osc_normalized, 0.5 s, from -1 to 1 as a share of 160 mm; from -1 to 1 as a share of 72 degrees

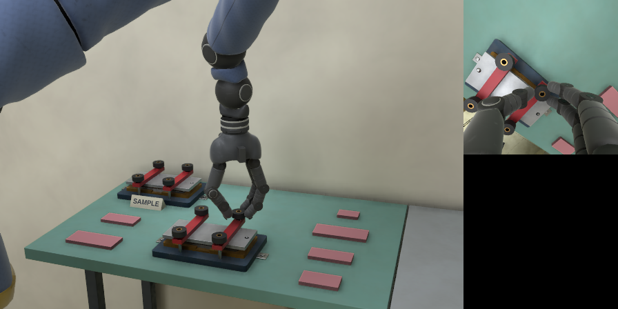R 701 -16 878, 1 0 -100, 91 -41 1, 22, tips 0 -23 177, 15 22 178, -15 22 179. Base. Camera -56 -875 1376, 62 72 -31, 75 -66 -2

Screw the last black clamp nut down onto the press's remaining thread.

[0.012, 0.005, 0.001, 0.004, 0.002, -0.731, 0.94, 0.000, 0.059, -0.028, 0.000, -0.044, -0.018, 0.000, -0.034, -0.023, 0.000, 0.000, 0.000]
